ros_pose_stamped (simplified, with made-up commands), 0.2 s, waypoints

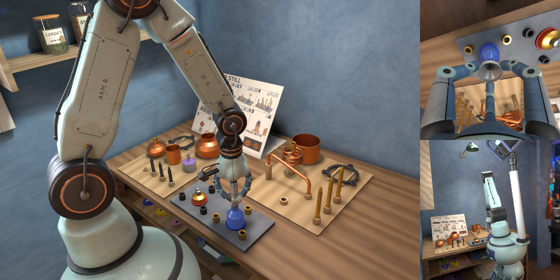R -119 -350 899, 1 -2 -100, 71 -71 2, 42, tips 0 -28 146, 25 14 146, -25 15 146. Base. Camera -579 149 1472, 64 -59 -49, -71 -70 -8
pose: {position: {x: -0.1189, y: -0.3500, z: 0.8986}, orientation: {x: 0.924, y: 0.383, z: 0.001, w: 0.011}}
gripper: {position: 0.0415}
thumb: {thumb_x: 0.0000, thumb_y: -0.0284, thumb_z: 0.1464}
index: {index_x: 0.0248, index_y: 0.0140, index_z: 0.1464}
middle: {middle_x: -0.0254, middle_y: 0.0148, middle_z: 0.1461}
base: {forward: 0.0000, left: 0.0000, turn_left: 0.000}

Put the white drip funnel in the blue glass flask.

pose: {position: {x: -0.1189, y: -0.3500, z: 0.8936}, orientation: {x: 0.924, y: 0.383, z: 0.001, w: 0.011}}
gripper: {position: 0.0266}
thumb: {thumb_x: 0.0000, thumb_y: -0.0195, thumb_z: 0.1435}
index: {index_x: 0.0144, index_y: 0.0066, index_z: 0.1424}
middle: {middle_x: -0.0155, middle_y: 0.0091, middle_z: 0.1425}
base: {forward: 0.0000, left: 0.0001, turn_left: 0.000}
